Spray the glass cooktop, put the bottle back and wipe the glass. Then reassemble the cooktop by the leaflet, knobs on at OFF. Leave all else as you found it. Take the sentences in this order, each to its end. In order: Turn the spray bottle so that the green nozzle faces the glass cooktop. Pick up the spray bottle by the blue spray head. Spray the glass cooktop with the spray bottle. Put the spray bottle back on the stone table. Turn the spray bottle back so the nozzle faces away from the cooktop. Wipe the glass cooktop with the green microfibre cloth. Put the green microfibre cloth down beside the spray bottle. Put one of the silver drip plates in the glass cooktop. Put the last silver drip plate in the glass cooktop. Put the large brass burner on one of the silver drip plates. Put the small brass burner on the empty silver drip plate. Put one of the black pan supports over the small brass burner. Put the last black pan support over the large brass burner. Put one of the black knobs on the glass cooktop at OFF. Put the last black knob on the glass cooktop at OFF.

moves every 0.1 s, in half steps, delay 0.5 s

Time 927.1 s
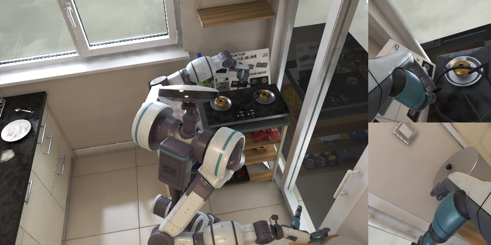C548 R619852407572517567566512426119t521486652i530630654m506630655e448846386 L577861664508600495419503441000t522452652i531433654m507434654e443826617

L504540501e503516491
Le499508496
L500498500
hold
hold
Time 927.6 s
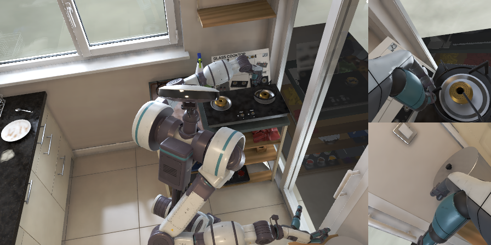C548 R620852407572517568566513426119t521486652i530630654m506630655e448846386 L598870663510599496436503423000t522452652i531433654m507434654e466829612

L500500500500500498500
L500504502
L504516501
L506524501
L504526499
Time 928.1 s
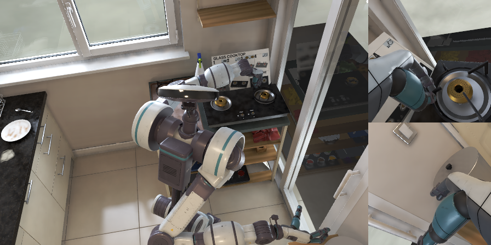C548 R619852407572517568566513426119t521486652i530630654m506630655e448846386 L598873663510599496436504423000t522452652i531433654m506434654e466829611

L500522500
L496520499
L496514499
hold
L500500500
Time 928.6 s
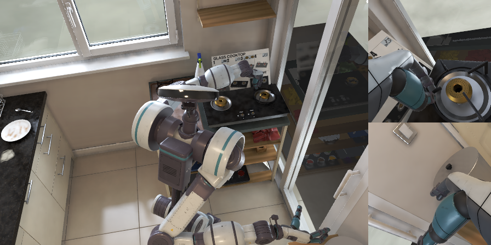C548 R619852407572517568566512426119t521486652i530630654m506630655e448846386 L599877664510599496436504423000t522452652i531433654m506434654e467831610

hold
hold
Lt501487496i499508497m500505498
Lt500501500i500501500m500501500
Li500499500m500499500
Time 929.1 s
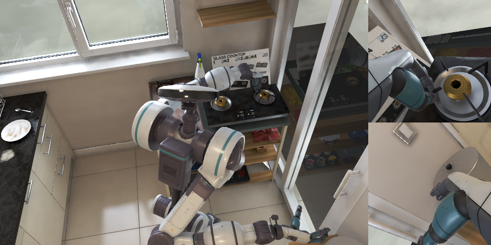C548 R619851407572516568566512426119t521486652i530630654m506630655e448846386 L599881664511599496436504423000t522452652i531433654m506434654e467833609

hold
Lt500500499i500499500m500499500
Li500499500m500498500
Lt500504500i500495500m500494500
Lt500507501i500493500m500491500
L500500500
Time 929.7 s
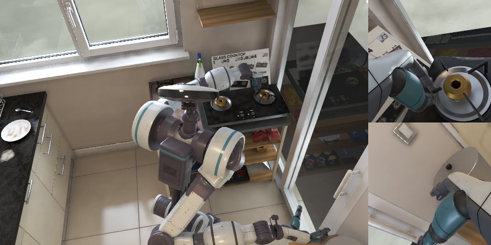C548 R619852407572516568566513426119t521486652i530630654m506630655e448846386 L599881663511599496436504423002t522455653i530432654m506433655e467833609

Lt500503500
Lt499500500
Li499499500
Lt500499500
hold
hold
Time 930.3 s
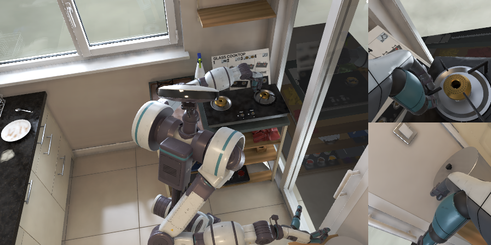C548 R619852407572516568566513426119t521486652i530630654m506630655e448846386 L599881663511599496436504423016t522461653i531425654m506424655e466833609

L486468502504496497500t500504500i500496500m500496500
L470440503509492494500t500506500i500494500m500494500
L446442506519486489500e428500515
L426472506522480486500e408518508
L412488510524476486500
L410490510520476489500
L407492513515476490500
L401494516511474492500e416518493
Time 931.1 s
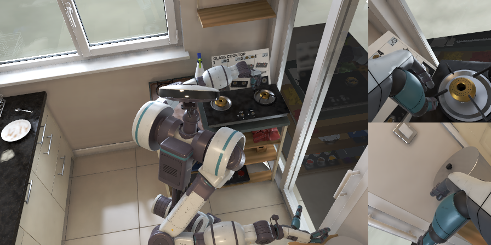C548 R620852407572516568567513426119t521486652i530630654m506630655e448846386 L595873664514599502439510421025t521465653i530419654m506419655e462832611

L393500517505472495500e418510493
L390502519502472498500e422506490
L386502522500472498500e423504488
L386504520498472498500e423500488
L386504520498472498500e425498488
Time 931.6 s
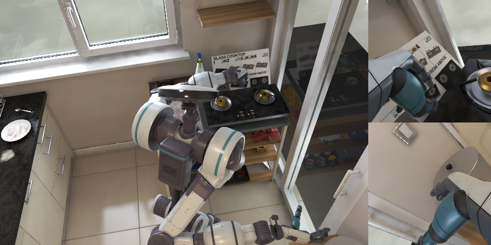C548 R619852407572516568567513426119t521486652i530630654m506630655e448846386 L572868668522595523460530414028t521466653i530418655m506418655e438839611

L386502520498472498500e427496487
L386504520498472498500e429494485
L386502520498472498500e430490483
L388502522498472498500e432488482
L386504522498472498500e434486482
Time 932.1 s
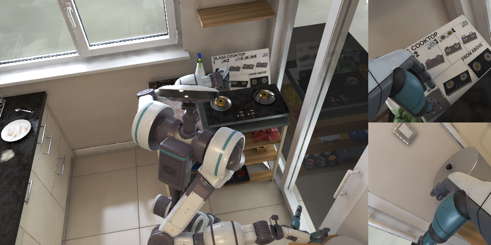C548 R619852407572516568567513426119t521486652i530630654m506630655e448846386 L540868674519594530486533407028t521466653i530418655m506418655e413840607

L386504520498472498500e436484482
L386500520500472498500e436482480
L388502520500472498500e440480479
L388502520498472498500e442478481
L388500522498472498500e444474480
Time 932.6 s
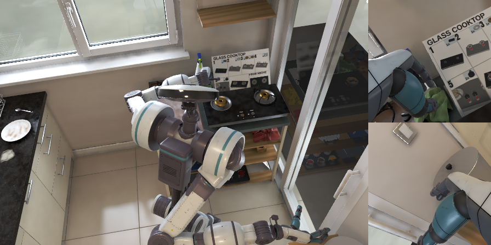C548 R619852407572517568567513426119t521486652i530630654m506630655e448846386 L511868679514594532510531405028t521466653i530418655m506418655e394838602

L388504520498472498500e446476480
L392504521498472498500e452474479
L396514518496472499500e458478480
L402516519493472497500e465480483
L406528519493472497500e472486486
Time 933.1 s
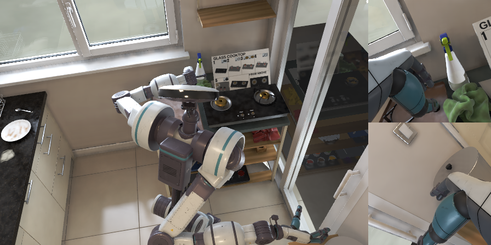C548 R619852407572517568567512426119t521486652i530630654m506630655e448846386 L484868684510594534532530410028t521466653i530418655m506418655e381833598

L412530518491472497500
L414536518491472497500
L418538517491472497500
L417540515489474498500
L418538517489474498500
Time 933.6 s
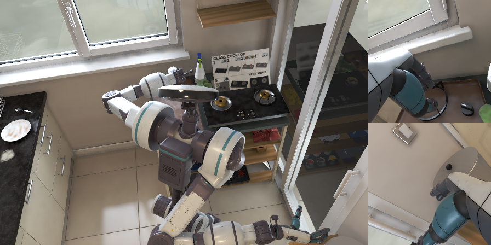C548 R619852407572517568566513426119t521486652i530630654m506630655e448846386 L456872689504595532554525420028t521466653i530418655m506418655e368827592

L422538516491474497500e493496497
L451524510494482499500
hold
L500498500500500502500
hold
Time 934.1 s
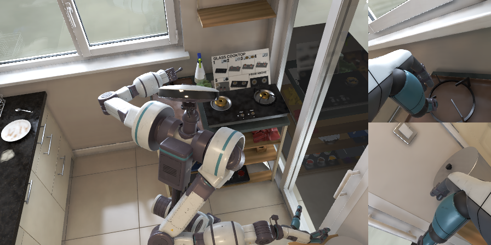C548 R619852407572516568567513426119t521486652i530630654m506630655e448846386 L431882693500597524575516435028t521466653i530418655m506418655e363826589

L502502500498500500500
L500514500488500500500
L498526502478502499500
L498530502471502498500
L498530502473502498500
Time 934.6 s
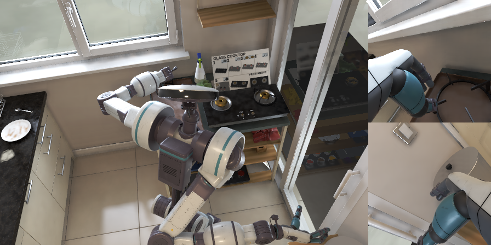C548 R619852407572516568566513426119t521486652i530630654m506630655e448846386 L425885695499598521579514441028t521466653i530418655m506417655e362825589

L500528502484500499500
L500526500
L500526498498500500500
L498522498
L500516500
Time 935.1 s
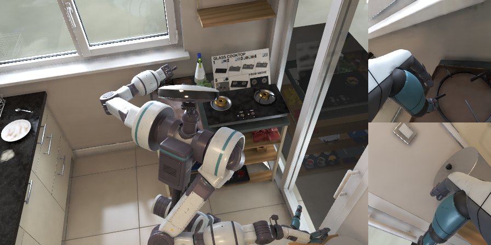C548 R619852407572517568566512426119t521486652i530630654m506630655e448846386 L425892694500600503579502439028t521466653i530418655m506417655e367828591

L500506500
hold
Lt500498500i500502500m500502500
Lt500495500i500505500m500506500
hold
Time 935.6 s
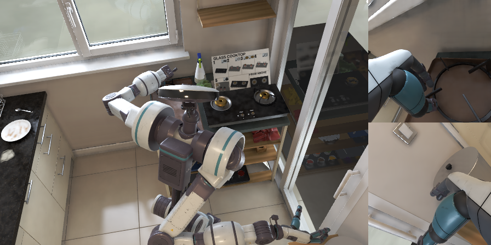C548 R619852407572516568566513426119t521486652i530630654m506630655e448846386 L424898694500600500579500439028t521466653i530418655m506417655e369830591

Lt500496500i500505500m500506500
Lt500497500i500505500m500506500
Lt500497500i500505500m500506500
Lt500497500i500505500m500506499
Lt500496500i500505500m500506499
Lt500496500i500506500m500505500
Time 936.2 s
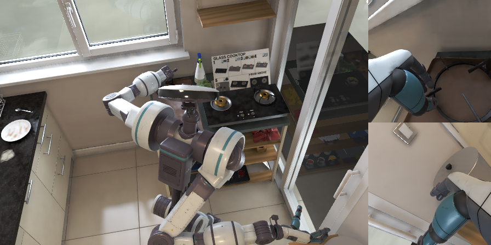C548 R619852407572516568566513426119t521486652i530630654m506630655e448846386 L424898694500600500579500439020t521462653i530422655m506422655e369830591

Lt500496500i500506500m500504500
Lt500496500i500505500m500499500
Lt500496499i500503499m500502499
Lt501486495i500509495m500506497
Lt502476490i499516492m501509495
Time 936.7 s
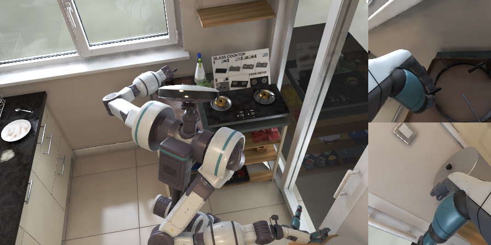C548 R619852407572516568566513426119t521486652i530630654m506630655e448846386 L424898694500600500579500439007t522458653i530429655m506431654e369830591

Lt503474489i499517492m501509495
Lm501509496
L500494500
L500470500
L500442502
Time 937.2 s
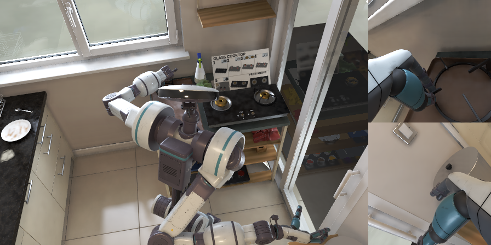C548 R619852407572516568566513426119t521486652i530630654m506630655e448846386 L424898694500600500579500439000t522454653i530434655m506434654e369830591

L500426502e489468508
L500430500
L500456500
L500484500
hold
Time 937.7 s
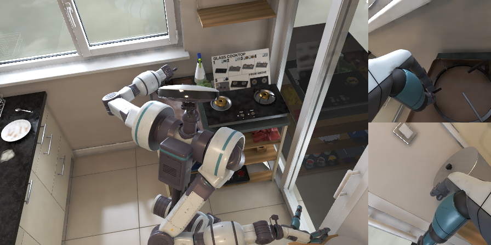C548 R619851407572516568566512426119t521486652i530630654m506630655e448846386 L424892694500600500579500439000t522453652i528434654m506435654e368829592

hold
L526474488502516498500
L553450475504530497500
L566436469504536497500i500519492
L566440469501538496500
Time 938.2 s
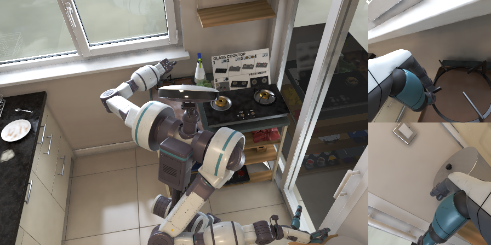C548 R619852407572516568566512426119t521486652i530630654m506630655e448846386 L424883694500600500579500439000t522453652i528434654m506435654e367825593

L567444473501538496500
L568450471501538496500e492480501
L572460470501538494500e496484503
L574466468501538494500t501476490i503520491m500506497e500490502
L578476466501538494500e505500503
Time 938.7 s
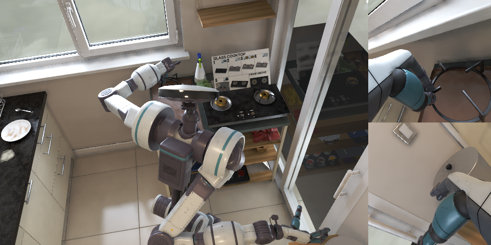C548 R619852407572516568566513426119t521486652i530630654m506630655e448846386 L435873689501600501565500424000t522452652i527433654m506436653e364822592

L582484465501538496500e509506507
L584496465501538496500e513510508
L585498464501538494500e517512507
L585498464501536494500e520514509
L585498464501536494500
